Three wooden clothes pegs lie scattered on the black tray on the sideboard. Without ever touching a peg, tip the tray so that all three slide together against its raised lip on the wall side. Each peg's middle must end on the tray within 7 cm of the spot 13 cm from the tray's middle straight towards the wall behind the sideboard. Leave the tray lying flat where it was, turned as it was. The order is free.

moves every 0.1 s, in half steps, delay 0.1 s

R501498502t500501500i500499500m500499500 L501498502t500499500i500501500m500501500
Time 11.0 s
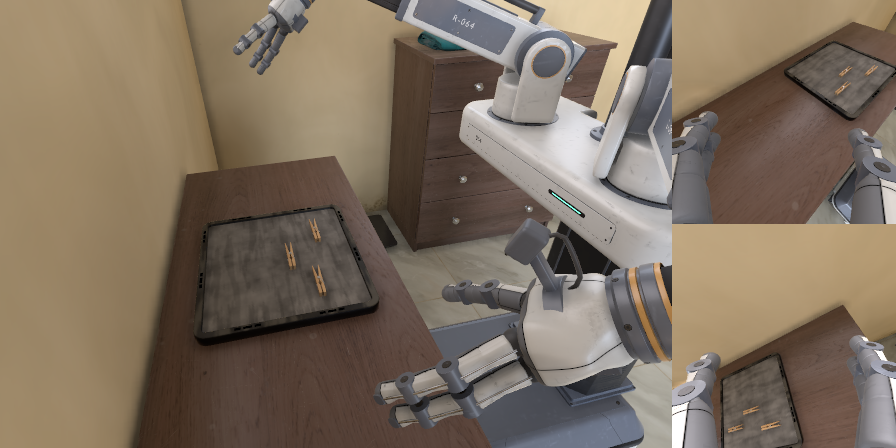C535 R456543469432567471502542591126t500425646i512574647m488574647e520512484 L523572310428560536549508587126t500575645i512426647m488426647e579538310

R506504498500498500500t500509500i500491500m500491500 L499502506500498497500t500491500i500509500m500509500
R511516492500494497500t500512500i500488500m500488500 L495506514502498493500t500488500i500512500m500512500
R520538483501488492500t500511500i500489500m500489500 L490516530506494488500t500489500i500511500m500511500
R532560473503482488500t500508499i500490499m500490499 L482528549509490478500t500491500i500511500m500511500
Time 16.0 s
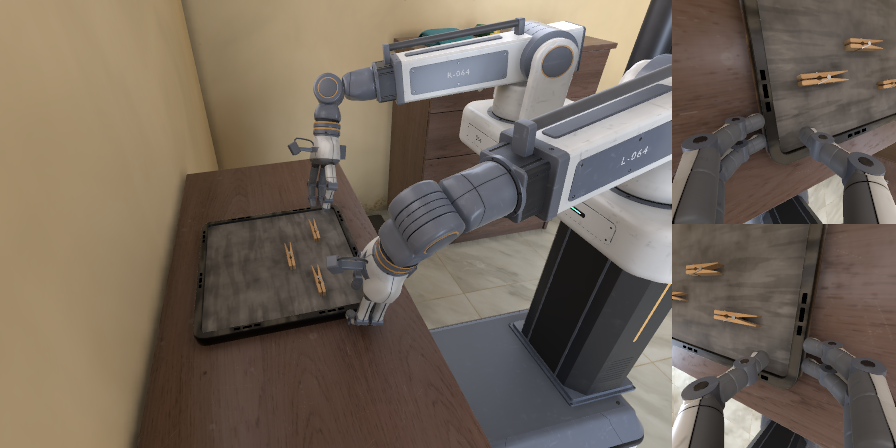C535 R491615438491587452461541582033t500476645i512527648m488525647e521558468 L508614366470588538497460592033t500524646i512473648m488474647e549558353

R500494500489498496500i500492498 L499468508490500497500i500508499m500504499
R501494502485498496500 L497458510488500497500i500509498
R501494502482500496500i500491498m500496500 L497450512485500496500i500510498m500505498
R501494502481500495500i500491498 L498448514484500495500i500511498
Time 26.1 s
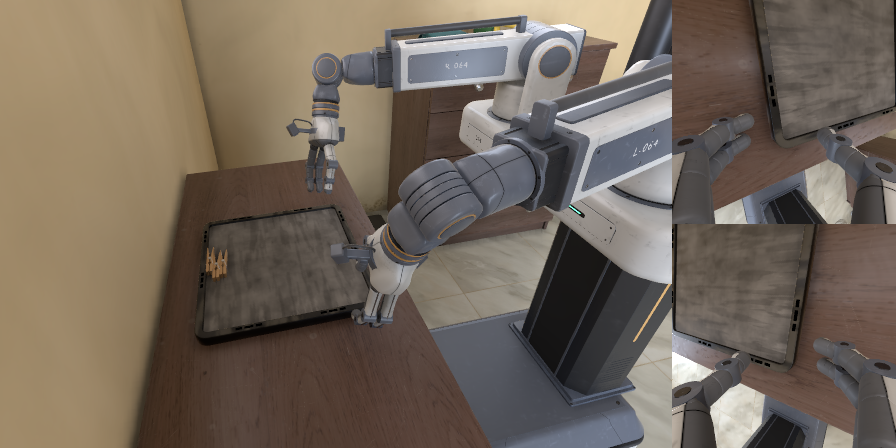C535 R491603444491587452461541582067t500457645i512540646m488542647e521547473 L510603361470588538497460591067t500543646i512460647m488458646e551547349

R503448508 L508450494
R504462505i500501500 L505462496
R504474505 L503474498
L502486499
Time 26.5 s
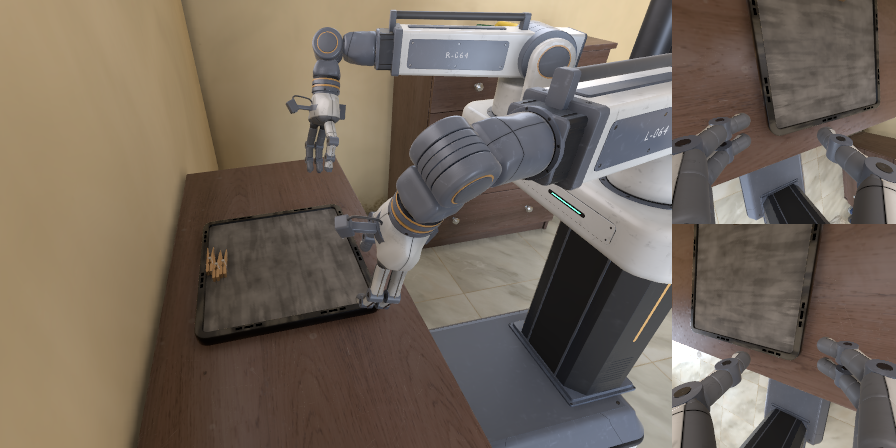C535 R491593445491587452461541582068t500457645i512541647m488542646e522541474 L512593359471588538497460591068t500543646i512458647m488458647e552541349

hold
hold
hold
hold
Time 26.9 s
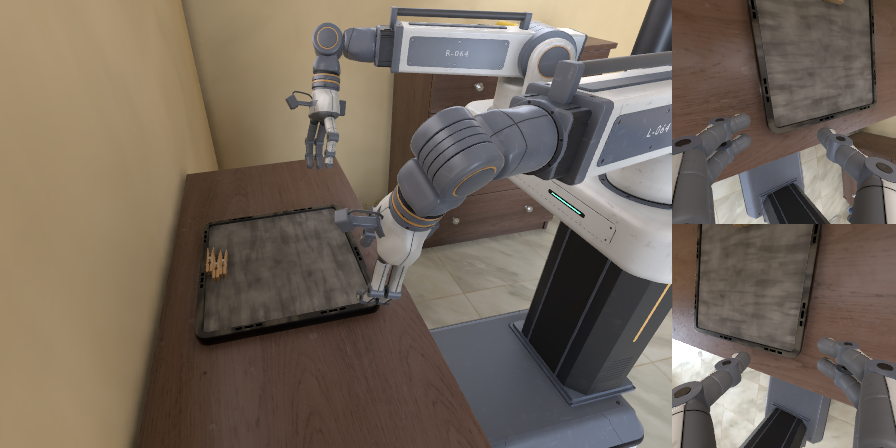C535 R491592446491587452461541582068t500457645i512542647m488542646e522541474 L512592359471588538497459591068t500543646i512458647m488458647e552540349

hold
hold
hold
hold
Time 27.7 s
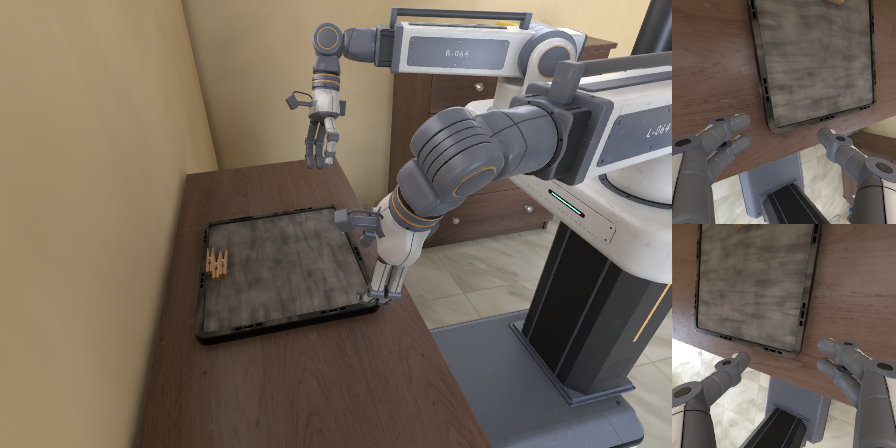C535 R491592445491587452461541582068t500457645i512542647m488542646e522541474 L512592359471588538497459591068t500543646i512458647m488458647e552541349

done
